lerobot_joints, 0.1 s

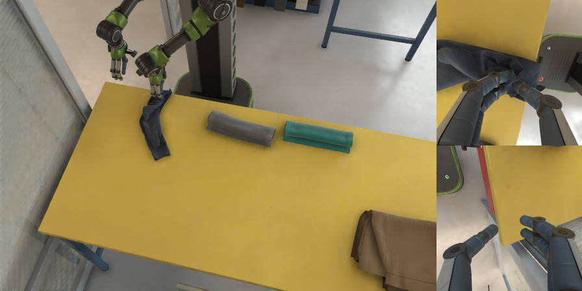R joints 18 -22 101 -5 -94 -17, 321 -289 871, 41 0 -91, 91 0 41, 34, tips 0 -26 145, 12 25 146, -12 25 147. L joints -46 16 54 21 -91 43, 361 -104 836, 17 0 -98, -98 0 -17, 0, tips 0 10 145, 12 -5 147, -12 -5 147. Torso joints 829. Base. Camera 1323 444 2328, -45 -14 -88, -24 97 -3
{"right_j1.pos": 17.7, "right_j2.pos": -21.9, "right_j3.pos": 100.6, "right_j4.pos": -4.6, "right_j5.pos": -93.9, "right_j6.pos": -17.3, "right_grip.pos": 27, "right_thumb_x.pos": 0.0, "right_thumb_y.pos": -26.4, "right_thumb_z.pos": 145.4, "right_index_x.pos": 11.5, "right_index_y.pos": 24.9, "right_index_z.pos": 146.4, "right_middle_x.pos": -11.5, "right_middle_y.pos": 25.0, "right_middle_z.pos": 146.6, "left_j1.pos": -46.2, "left_j2.pos": 16.1, "left_j3.pos": 53.8, "left_j4.pos": 21.2, "left_j5.pos": -91.5, "left_j6.pos": 42.7, "left_grip.pos": 0, "left_thumb_x.pos": 0.0, "left_thumb_y.pos": 9.7, "left_thumb_z.pos": 145.3, "left_index_x.pos": 11.5, "left_index_y.pos": -4.9, "left_index_z.pos": 146.5, "left_middle_x.pos": -11.5, "left_middle_y.pos": -5.1, "left_middle_z.pos": 146.9, "t1.pos": 828.6, "forward.pos": 0.0, "left.pos": 0.0, "turn_left.pos": 0.0}

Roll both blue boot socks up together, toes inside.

{"right_j1.pos": 17.7, "right_j2.pos": -21.9, "right_j3.pos": 100.6, "right_j4.pos": -4.6, "right_j5.pos": -93.9, "right_j6.pos": -17.3, "right_grip.pos": 27, "right_thumb_x.pos": 0.0, "right_thumb_y.pos": -25.7, "right_thumb_z.pos": 145.3, "right_index_x.pos": 11.5, "right_index_y.pos": 24.4, "right_index_z.pos": 146.3, "right_middle_x.pos": -11.5, "right_middle_y.pos": 24.7, "right_middle_z.pos": 146.5, "left_j1.pos": -46.2, "left_j2.pos": 16.2, "left_j3.pos": 53.7, "left_j4.pos": 21.2, "left_j5.pos": -91.4, "left_j6.pos": 42.6, "left_grip.pos": 0, "left_thumb_x.pos": 0.0, "left_thumb_y.pos": 1.2, "left_thumb_z.pos": 140.3, "left_index_x.pos": 11.5, "left_index_y.pos": -0.4, "left_index_z.pos": 143.0, "left_middle_x.pos": -11.5, "left_middle_y.pos": -0.6, "left_middle_z.pos": 143.4, "t1.pos": 828.5, "forward.pos": -0.1, "left.pos": 0.0, "turn_left.pos": 0.0}
